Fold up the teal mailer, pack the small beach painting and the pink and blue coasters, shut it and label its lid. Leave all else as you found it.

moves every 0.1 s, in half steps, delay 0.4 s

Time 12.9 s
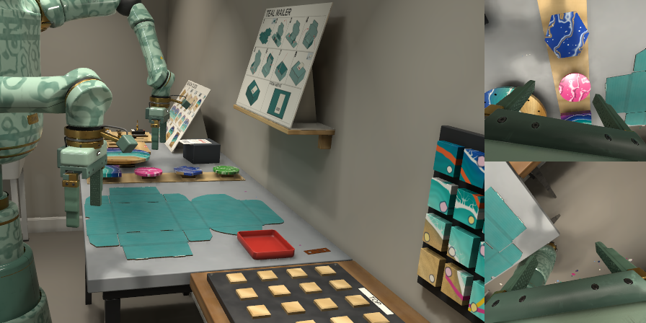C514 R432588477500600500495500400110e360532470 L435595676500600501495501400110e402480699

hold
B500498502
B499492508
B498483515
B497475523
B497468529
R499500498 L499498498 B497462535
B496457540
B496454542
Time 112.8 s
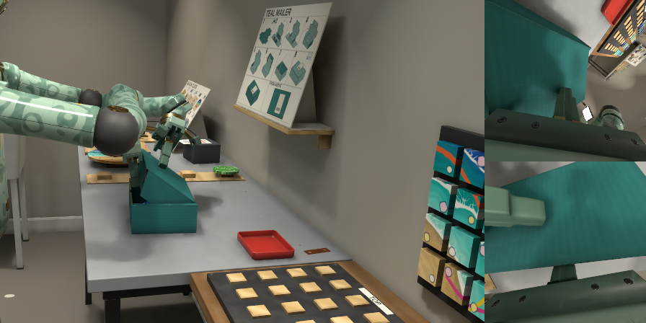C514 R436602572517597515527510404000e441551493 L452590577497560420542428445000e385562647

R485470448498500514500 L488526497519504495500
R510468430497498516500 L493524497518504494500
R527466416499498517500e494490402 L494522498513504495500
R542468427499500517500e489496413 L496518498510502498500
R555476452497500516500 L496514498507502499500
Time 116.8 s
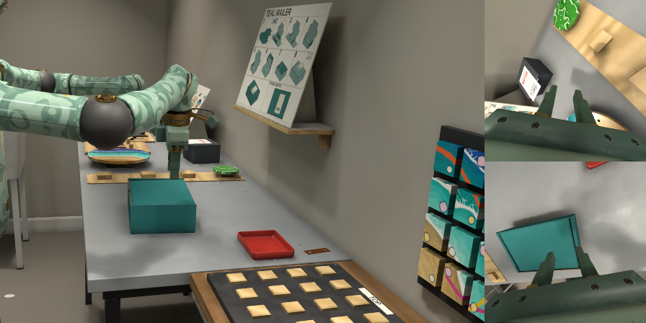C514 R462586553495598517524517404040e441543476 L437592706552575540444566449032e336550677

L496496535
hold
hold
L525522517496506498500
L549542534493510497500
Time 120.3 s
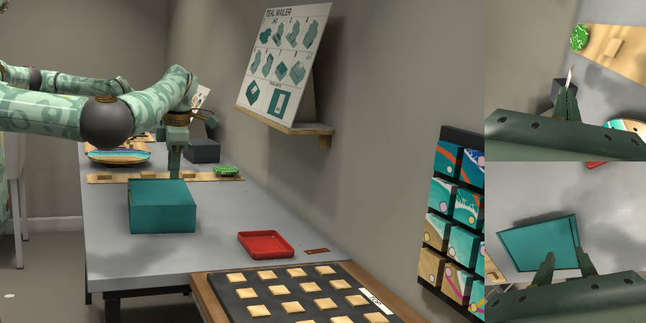C514 R462586553495598517524517404040e441544476 L441582695576554537450584479000e327548678

L505500385502504494500e545524491
L505500385502504494500e553530488
L504502384502504496500
L505502385500504496500
L505502385501504494500
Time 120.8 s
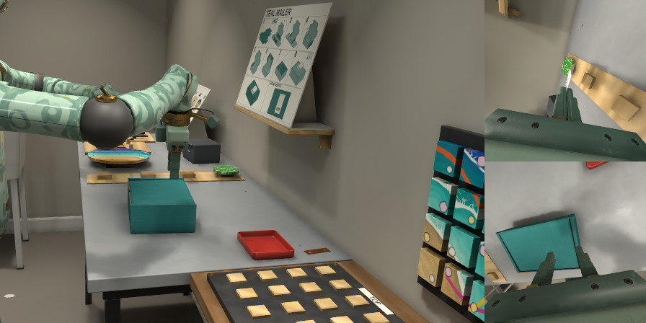C514 R462586553495598517524517404040e441543476 L442582664580549535454587483000e332553677

L505502387502504494500
L505502387502504494500
L505500387502504494500e577552437
L503502386502504494500e574550427
L503504386502504494500e567552418
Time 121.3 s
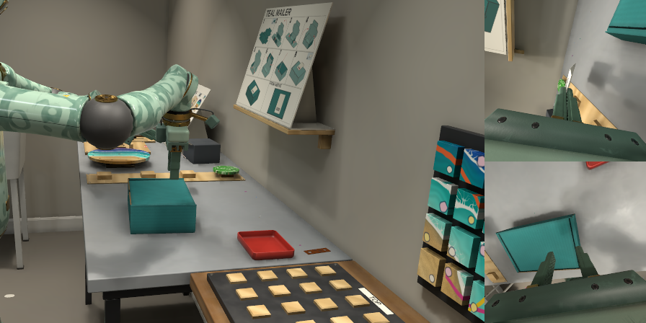C514 R462586553495598517524517404040e441543476 L444583629584544532458590486000e353567668

L503508386502504494500e558554409
L500510387502504494500e550550404
L498512386501504494500e541542402
L497514390502504494500e534534406
L497512405502504494500
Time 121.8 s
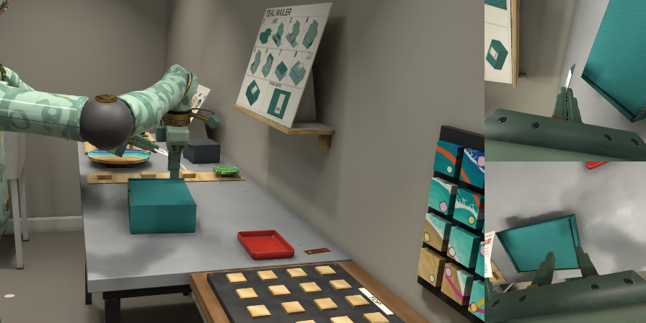C514 R462586553495598517524517404040e441543476 L445584598587539530462592489000e372581647

L498508428
L499504461499502497500
hold
hold
hold
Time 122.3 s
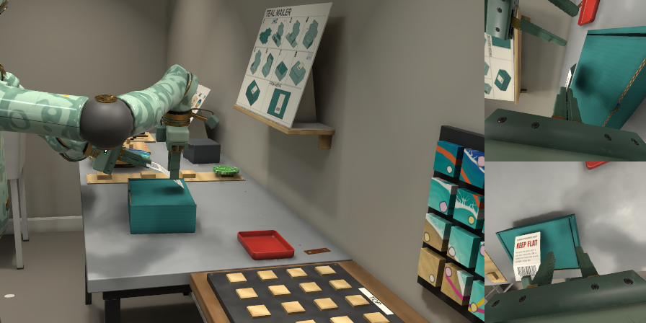C514 R462586553495598517524517404040e441543476 L445587571590535528466594492000e381590624

hold
hold
R504522543484500496496 L496518498
R508546584473500493500 L493536495
R502560597475502492500 L492544499
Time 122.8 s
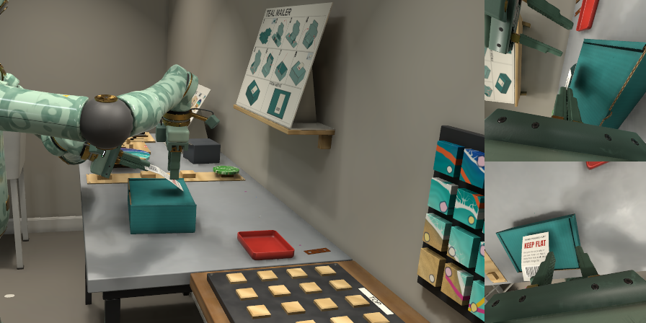C514 R462586553495598517524517404040e441543476 L445587570590534527467594492000e381590623

R495564583485502494500e483532606 L493540497e495502507
R495558548 L492538492
R498548521 L494534493502500501514
R499528506 L495518496
L494500499497504501500
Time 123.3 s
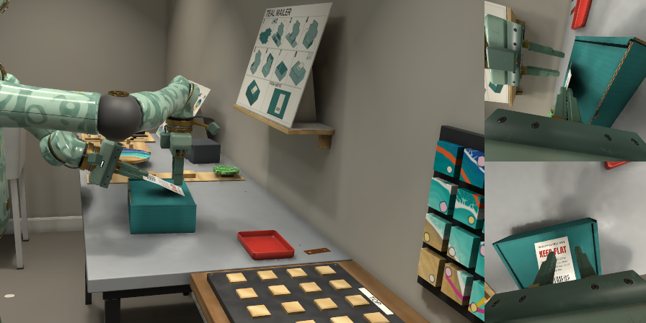C514 R463598571499600500524501403036e440546501 L443596569590534527467594492000e379592624

L478494500490520504500
L461496501482536506500
L446500499478544506500e486446605
L442504497477546508500
L453514498479542508500
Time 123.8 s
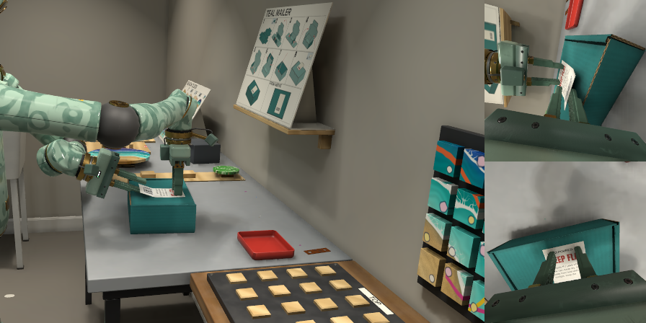C514 R463603573501600500523500403036e439549504 L441600568591536521465593491014e378591628

L469526496480536507500
L487542495480538507500
L498552495480538507500e476452553
L501536498487526505500
L500514500
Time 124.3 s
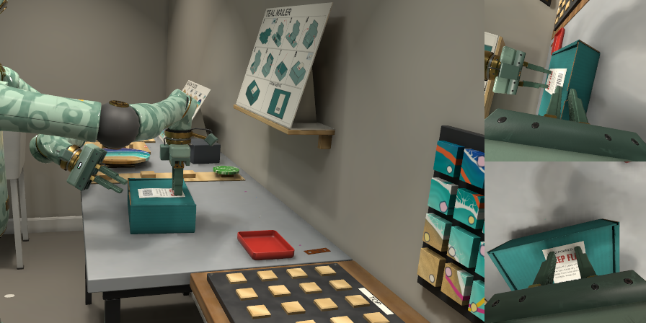C514 R463603573501600500523500403036e439549504 L429603568589541479456589488014e372577651

hold
hold
hold
hold
hold
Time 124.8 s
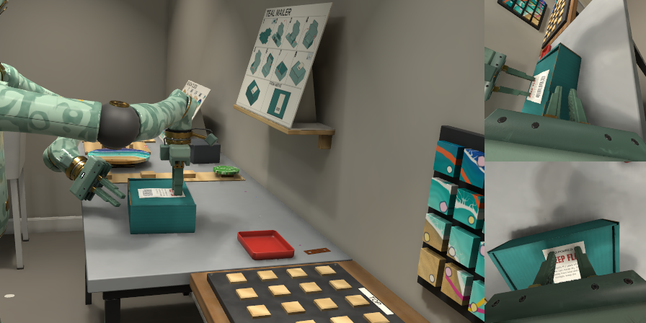C514 R463603573501600500523500403036e439549504 L428610567582541459451587488014e368571658

L501500503
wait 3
R497506501 L508498501
R496506500 L513496499
R482506497 L511496500
R465506491
R457506488
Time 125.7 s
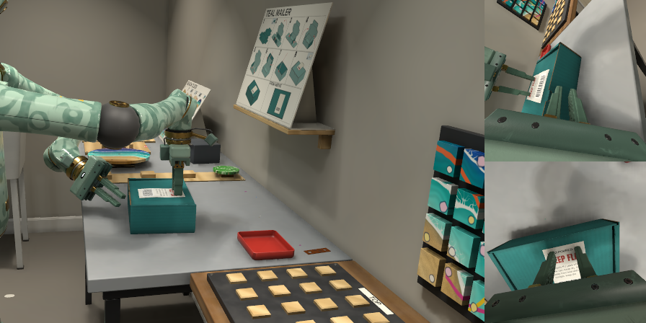C514 R463603573501600500523500403036e439549504 L428610567582541459451586488014e368571659

R455506488
R457506488
R455506489
R455504489
R456504490
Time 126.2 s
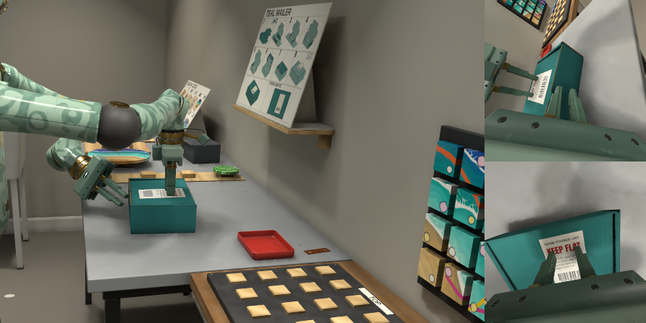C514 R456604571501600501524500403036e440549500 L430610567582541459451586488014e369570658

R461504490
R465504491 L501500498
R476504494
hold
hold
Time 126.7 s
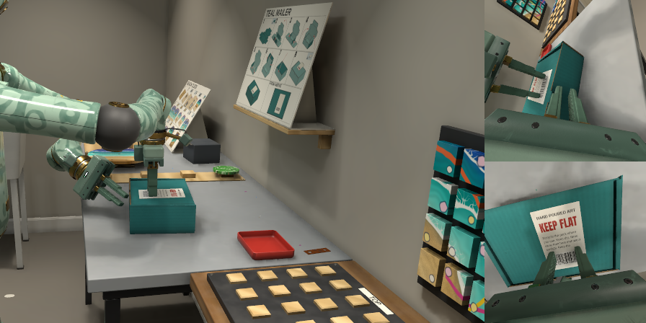C514 R445604569502600500524500403036e441549496 L430610567582541459451586488014e369570658

hold
R498472495505500504524 L492478509
R501444487509500504500 L484454522500500500536
R514432458512500503500 L490434535
R520438428512500503500 L501426548e473430543
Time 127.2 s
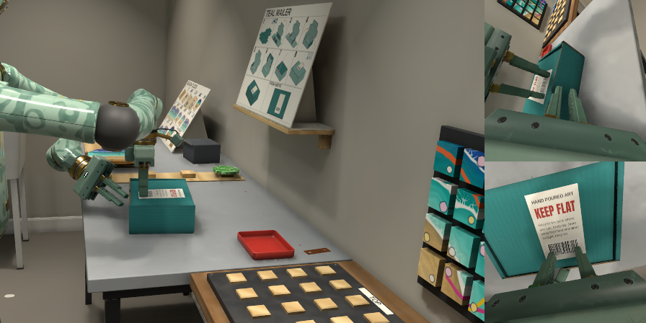C514 R442604568501600500524500403036e441548495 L430610567582541459451586488014e369570658

R526442413512500503500e495486398 L510440567e456426548
R528444410512500503500 L512462585e431436551
R526446413509500504500 L510474595e418446545
R522450422507500503500 L511476598e415452538
R514470452506500502500 L512480599e418458528
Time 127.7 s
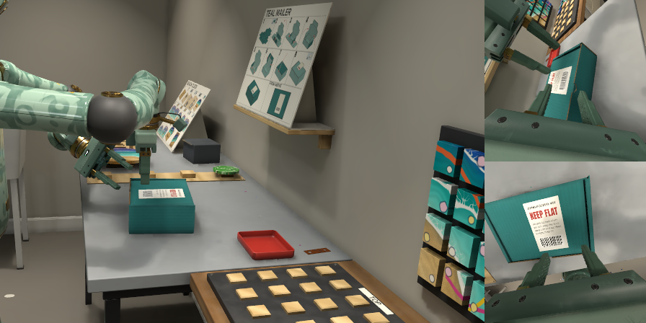C514 R445589554498599511524511403060e442542477 L430594579582541460451586488050e361556668

R506490481 L512482599e423462522
L511482592e441466512
L508484577e453470508
L505488544501500498500
hold
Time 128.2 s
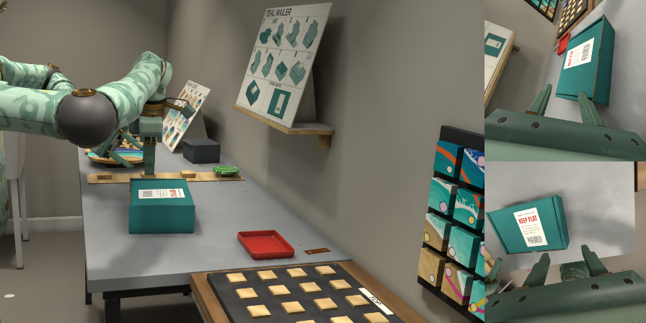C514 R450579539496598518524518405060e438540459 L433588605582541459451586488050e340543678

L500500500
hold
hold
hold
hold
L499500497
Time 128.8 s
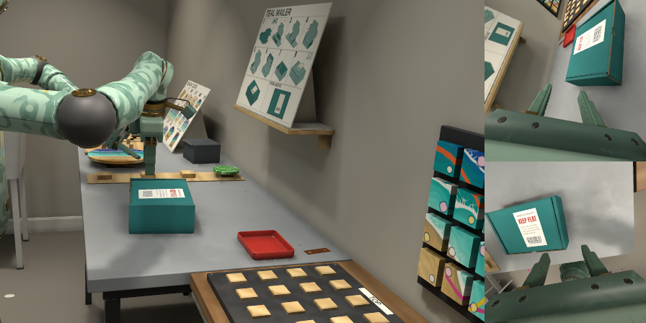C514 R450579539496598517523518404060e438540460 L434586616582540460452587488050e333540679

hold
hold
hold
hold
hold
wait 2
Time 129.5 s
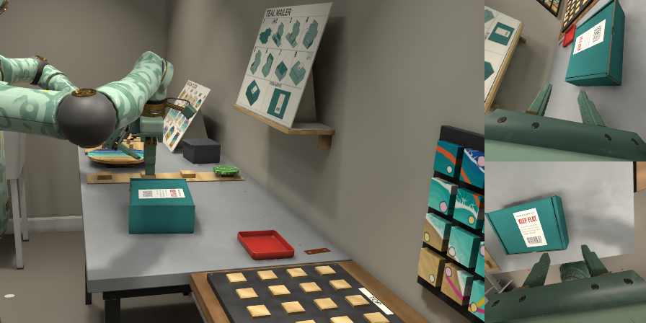C514 R450579539496598517523518404060e438540460 L434586616582540460452587488050e333540678

hold
hold
hold
hold
hold
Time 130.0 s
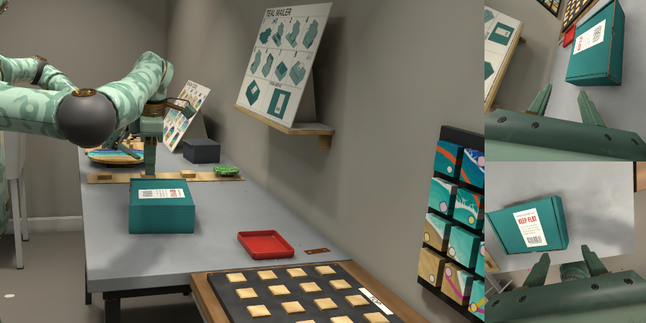C514 R450579539496598517523518404060e438540460 L434586616582540460452587488050e333540678

done
